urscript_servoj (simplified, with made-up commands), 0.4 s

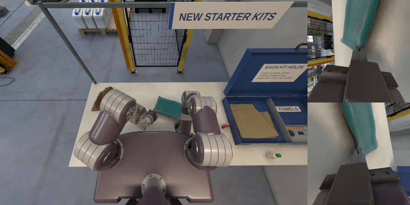R joints 2 96 30 98 1 -96 -73, 339 -202 829, 78 -4 -62, 58 -31 75, 4. L joints -31 65 84 31 0 -53 -79, 410 -19 830, 68 -40 -61, -61 13 -78, 4. Torso joints 902. Base. Head 0 62. Camera 7 -1 1759, 47 0 -88, 0 -100 0
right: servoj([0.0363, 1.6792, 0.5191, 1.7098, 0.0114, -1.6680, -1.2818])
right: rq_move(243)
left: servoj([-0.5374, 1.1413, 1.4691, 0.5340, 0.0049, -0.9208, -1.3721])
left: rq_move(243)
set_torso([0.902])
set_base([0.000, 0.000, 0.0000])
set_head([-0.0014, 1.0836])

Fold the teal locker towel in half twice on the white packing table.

right: servoj([0.0291, 1.6815, 0.5237, 1.7091, 0.0181, -1.6797, -1.2762])
right: rq_move(255)
left: servoj([-0.5385, 1.1384, 1.4761, 0.5350, 0.0070, -0.9308, -1.3736])
left: rq_move(255)
set_base([-0.004, 0.001, 0.0000])
